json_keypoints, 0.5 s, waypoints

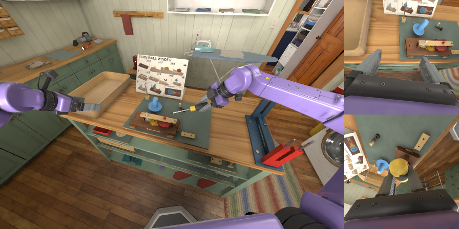R 528 -196 224, 29 47 -83, -93 -5 -36, 33. L 551 312 267, 64 -38 -67, -53 -85 -1, 94. Base. Head -6 46. Camera 130 -9 594, 69 -7 -72, -11 -99 0
{"right": {"points": [492.6, -251.7, 323.8, 552.3, -194.2, 233.1, 503.3, -197.0, 214.3]}, "left": {"points": [475.3, 358.1, 347.2, 521.5, 263.6, 266.2, 581.4, 360.6, 267.4]}, "base": [0.0, 0.0, 0.000], "head": [-0.108, 0.800]}

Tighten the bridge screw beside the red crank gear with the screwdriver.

{"right": {"points": [488.0, -211.0, 342.2, 542.2, -158.9, 248.2, 530.4, -170.5, 237.0]}, "left": {"points": [475.4, 358.2, 347.2, 521.7, 263.6, 266.1, 581.6, 360.6, 267.3]}, "base": [-0.1, 0.0, 0.000]}
